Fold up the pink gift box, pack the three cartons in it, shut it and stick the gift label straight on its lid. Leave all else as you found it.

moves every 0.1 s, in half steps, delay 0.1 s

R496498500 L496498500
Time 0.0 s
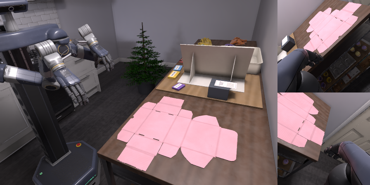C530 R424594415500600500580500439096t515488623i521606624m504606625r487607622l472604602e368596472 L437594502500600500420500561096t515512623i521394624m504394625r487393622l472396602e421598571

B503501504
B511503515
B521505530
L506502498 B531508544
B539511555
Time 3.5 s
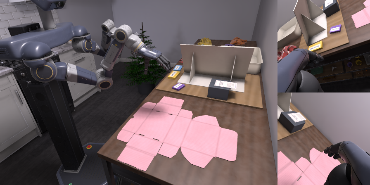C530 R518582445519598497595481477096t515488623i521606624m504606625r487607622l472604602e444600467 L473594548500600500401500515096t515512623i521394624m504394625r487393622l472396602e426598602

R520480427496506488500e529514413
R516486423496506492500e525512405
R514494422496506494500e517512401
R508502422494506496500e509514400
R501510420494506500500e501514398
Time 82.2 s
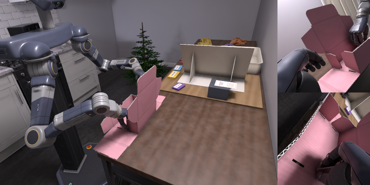C530 R477642415518598490556498583000t515538624i520550625m504551623r487550621l473551609e387622386 L495629492509575434467565569070t515496625i521411625m504410625r487410622l472410609e420623583

L499502520483518471500
L499506518485516472500e491516480
L500524508491510484500e498510486
L504542498496504494500e500508486
L506550492500502498500
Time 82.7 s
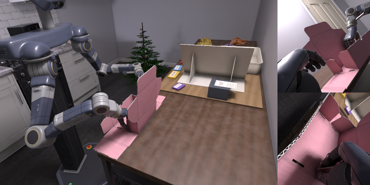C530 R477642415518598490556498583000t515538624i520550625m504551623r487550621l473551609e387622386 L495633496514564424488577563070t515496625i521411625m504410625r487410622l472410609e417628577

L508548490
L525530477
L543504467
L531464471
L511428482500502500500e531476521
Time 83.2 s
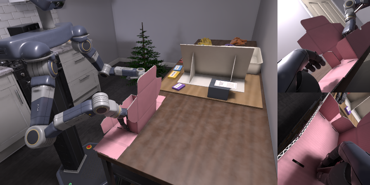C530 R477642415517598490556498583000t515538624i520550625m504551623r487550621l473551609e387622386 L502637490513564425488576563071t516497624i521411625m504410625r487410622l472410609e425627574

L499414480500506500500
L495416470500508500500t498498500
L489420458500506500500t498497500
L480426451500506500500t498497500e534474509
L474438441500506500500e534476505
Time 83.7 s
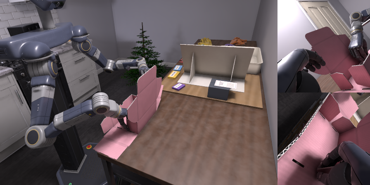C530 R477642415518598490556498583000t515538624i520550625m504551623r487550621l473551609e387622386 L498613480508565424493576564071t514497624i521411625m504410625r487410622l472410609e434619579

L468450433e532482495
L466464429498502500500t500497500e526488489
L464476431498504500500e524492485
L464486433e523494483
L470492443500502500500t501498500
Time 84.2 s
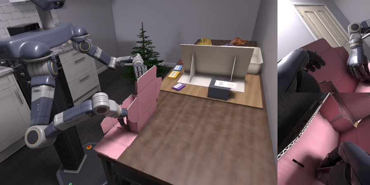C530 R477642415518598490556498583000t515538624i520550625m504551623r487550621l473551609e387622386 L490605464506565424494576564069t514495624i521411625m504410625r487410622l472410609e442615576

L500504498504502500500
L534516559510500500500
L549522588512498500500e485486534
L547526593512500502500t501500500e489482532
L547528591512502502500t501501500e491484526
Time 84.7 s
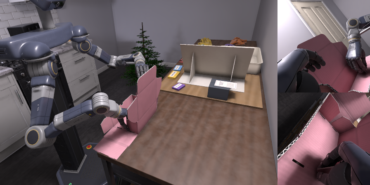C530 R477642415517598490556498583000t515538624i520550625m504551623r487550621l473551609e387622386 L497609478506571429494571570068t515494624i521411625m504410625r487410622l472410609e441613581

L547528589512500502500e495484524
L545530589514500502500t500501500e499480522
L545532587514500502500t500501500e503478520
L540534575512500500500e504482514
L532534557510500500500e506486508
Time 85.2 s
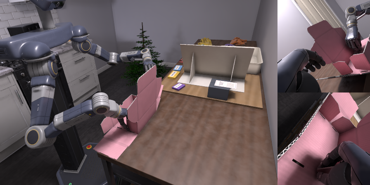C530 R477642415518598490556498583000t515538624i520550625m504551623r487550621l473551609e387622386 L509618502505578437494563578069t515495624i521411625m504410625r487410622l472410609e440608586

L517524529508500502500
hold
L500502498502500500500
hold
L502502498
L508520508504500500500
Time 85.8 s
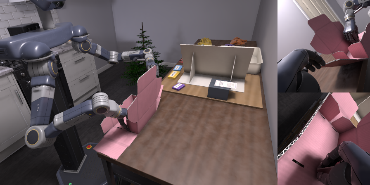C530 R477642415517598490556498583000t515538624i520550625m504551623r487550621l473551609e387622386 L511621507505580440494560580069t515495624i521411625m504410625r487410622l472410609e441607587

L512540512508500500500
L495548482506502500500
L476540449502504502500
Rt503520492i500490496 L470504437500508500500e506506490
L472464441500510500500
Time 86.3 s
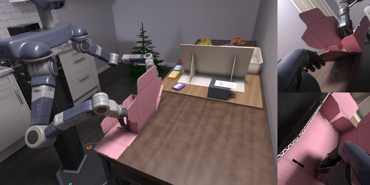C530 R477642415518598490556498583000t515538624i521550625m504551623r487550621l473551609e387622386 L508630500502582443496557582069t515495624i521411625m504410625r487410622l472410609e441610584

L474450443500512500500
L474450441500514500500
L472458437500518500500e535478483
L472466433500520500500e541476475
L472478433500520500500e539484467
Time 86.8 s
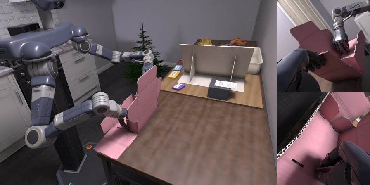C530 R477642415518598490556498583000t516538624i521550625m504551623r487550621l473551609e387622386 L500618484494582443509557582069t515495624i521411625m504410625r487410622l472410609e450604580

L472488435500520500500e535490463
L472496437500518500500i500499500e531494461
L474502437500516500500e527496461
L474514441500514500500e521502461
L474526445500512500500i500497500e513508464
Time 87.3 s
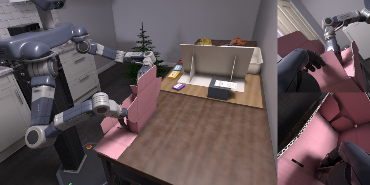C530 R477642415518598490556498583000t516538624i521550625m504551623r487550621l473551609e387622386 L493617467484582445522557579068t515495624i521413625m504410625r487410622l472410609e459602569

L479532457e505512472
L485530470500502500500i500496500
L492518486
hold
L500502498i500501500
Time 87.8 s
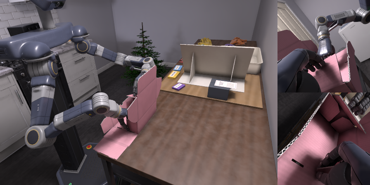C530 R477642415518598490556498583000t516538624i521550625m504551623r487550621l473551609e387622386 L489623461482582445524557578070t515495624i521409625m504410625r487410622l472410609e459605565

hold
L500502496502500498500t500495500i500505500m500504500r500504500l500503500
L502506494510498488500t500487500i500512500m500512500r500512500l500511500
L504514490519498477500i500513500r500512500
L508520488525500477500t500501500i500512500m500511500r500506500l500507499
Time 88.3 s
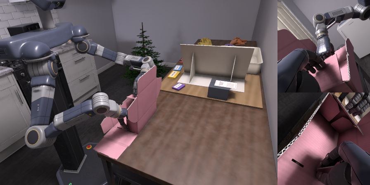C530 R477642415518598490556498583000t516538624i521550625m504551623r487550621l473551609e387622386 L490624460490587451528549582053t515487624i521418625m504420625r487421622l473421610e460602565

L508524486527504481500t500495500i500501500m500497500r500499500l500497499
L508528488530506485500i500497500r500498500e533452477
L508532490530508487500t500489499i500502500m500499500r500503500l500502500
L508536490530508489500t500493499i500504500
L506538492528508489500m500504500
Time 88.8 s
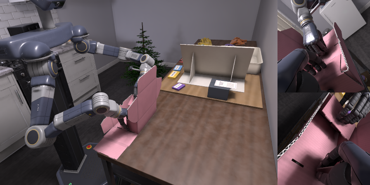C530 R477642415518598490556498583000t516538624i521550625m504551623r487550621l473551609e387622386 L492632459501597476539521590046t515482624i521422625m504420625r487423622l473422609e468591559

L508534490524508489500t501494500i500504500m500503500r500503500l500503500
L508530492522506489500m500503500r500503500
L504520496t500494500r500501500l500502500
L502508498504500498500t500492499i500504500m500503500r500502500l500502500
Lt500491499i500505500m500503500l500503500
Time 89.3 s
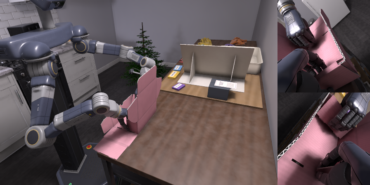C530 R477642415518598490556498583000t516538624i521550625m504551623r487550621l473551609e387622386 L494637458507599491544505590040t515479624i521425625m504424625r487426622l473425609e471587553

L500502498t500490498i500506499m500504500
Lt500488498i500506499m500504500r500502499l500502500
L498500500500498500500t500492499i500504500m500502500r500501500
L492494506500490500500t500499500i500499500m500499500r500499500l500499500
L486490514500484502500t500502500i500497500m500497500r500498500l500498500e495490534
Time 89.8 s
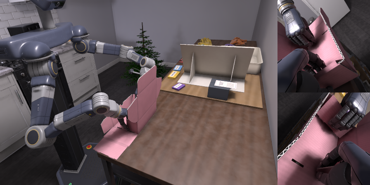C530 R477642415518598490556498583000t516538624i521550625m504551623r487550621l473551609e387622386 L494637459508599491541505591035t514477624i521427626m504426625r487427622l472428609e471587555

L485486518498482502500t501504500i500496500m500496500r500497500l500496500
L483488521500478500500t501505500i500496500m500496500r500496500l500495500
L473492519508472498500t501507500i500495500m500495500r500494500l500492500
L461496517512468498500t500508500i500494500m500494500r500493500l500491500
L458498513510464498500i500496500m500494499r501495500l500495500e501458524
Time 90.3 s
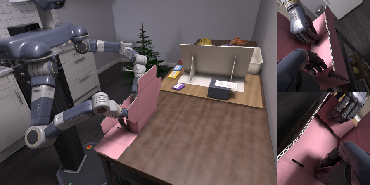C530 R477642415518598490556498583000t516538624i521550625m504551623r487550621l473551609e387622386 L487634464510599498518501598051t515485624i521419625m504418625r487417622l472418609e469581565

L462498509508464500500l500497500
L468498505506464502500m500499500
L476498501502466502500m500503501r500503499
L486498494500470500500r500504499
L494500490500472500500r500505500e506492486
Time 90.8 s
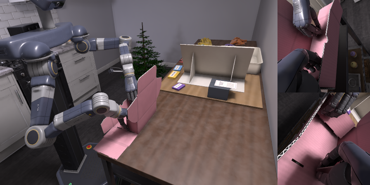C530 R477642415518598490556498583000t516538624i521550625m504551623r487550621l473551609e387622386 L479633465510599504486497599056t515488624i521418625m504417626r488414621l472415609e470574566

L496500488502472500500r500505500e507494484
L500500488502474500500r500505500e507498482
L509500484500478500500r499505500e507502480
L517500479500484500500e507502478
L521500479500486502500e507500478
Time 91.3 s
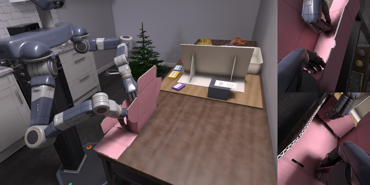C530 R477642415518598490556498583000t516538624i521550625m504551623r487550621l473551609e387622387 L480633462509599507465497594056t515488624i521418625m504417626r488419621l472415609e472574561

L519502481500488500500e507496476
L512502490r499500500e504498488
L500502500500502500500e498504506
L485504518500518500500t499497500r499499501e493500526
L475506529500530500500t499497500
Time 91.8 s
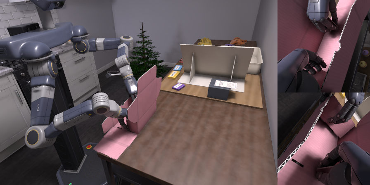C530 R477642415518598491556498583000t516538624i521550625m504551623r487550621l473551609e387622386 L481634461509599507466497594057t515489624i521418625m504417626r487417622l472415609e472573560

L483506525500532502500
L494506514500530502500t500500501
L500506510500530500500t500501500
L506506508502530500500r501502499
L520508499502532502500r501502499
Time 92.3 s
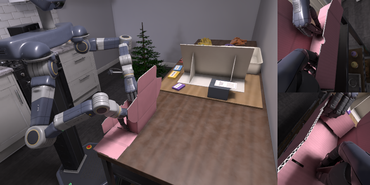C530 R477642415518598490556498583000t516538624i521550625m504551623r487550621l473551609e387622386 L480635465511599504495497600056t515489624i521418625m504417626r487417622l472415609e470574566

L530512491502534502500
L530512489502532500500
L524508491502526500500
L514504494
Le502496496
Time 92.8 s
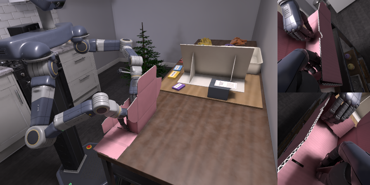C530 R477642415518598490556498583000t516538624i521550625m504551623r487550621l473551609e387622386 L486637463511599502520495598057t515489624i521418625m504417626r488417621l472415609e471579562

hold
hold
L520510487502516498500t500495500i500505500m500505500l500504500
L537516477502530498500r500500501
L537516475500532500500t500495500i500505500m500500499l500504500
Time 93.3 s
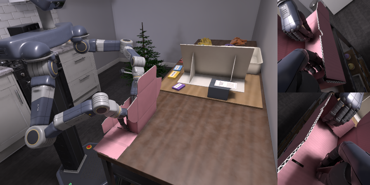C530 R477642415518598490556498583000t516538624i521550625m504551623r487550621l473551609e387622386 L490639461512599502531494595050t515486624i521421625m504420626r488418621l472418609e472580557

L527512479500528500500t500496500i500505500m500498500l500504500
L519510483500520500500t500496500i500501500l500504500
L514506488500512500500t500496500l500504500
L510502494t500496500i500499500l500504500
L506502500t500495499i499505499m500502499r500501499l500501500
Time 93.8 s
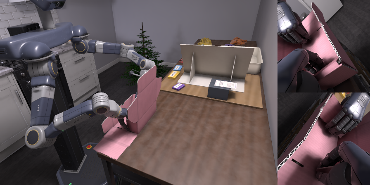C530 R477642415518598490556498583000t516538624i521550625m504551623r487550621l473551609e387622386 L495641457511599500546495588045t515480624i521422626m504418626r488417622l472424609e473583548

L506502500502500498500t501481496i499514498m500507499r500503499
L506502500t503469490i499521496m500510498r500505499
L504498502498500498500t503467488i499522495m500510498r500505500e500494508
L504498502492498500500t503467487i499524494m500511498r500505500l500502500
L498494498482500503500t501471487m500509498r500505500l500507500
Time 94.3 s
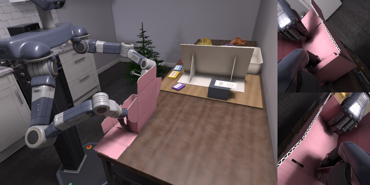C530 R477642415517598490556498583000t516537624i521550625m504551623r487550621l473551609e387622386 L498641460512599497546497589011t517464621i520442622m504432623r488424621l472425609e473583550

L496492496476500503500t501473488i500510497m500507499r500505500l500508500
L496492494474500505500t501474488i500508497m500506499r500504500l500507500
L496492494472500509500t501474488i500511497m500504500r500504499l500505500
L498494496474500509500t501474488i500512496m500504500r500504499l500504500
L498496496476500507500t501474488i500514495m500503500r500504500l500504500
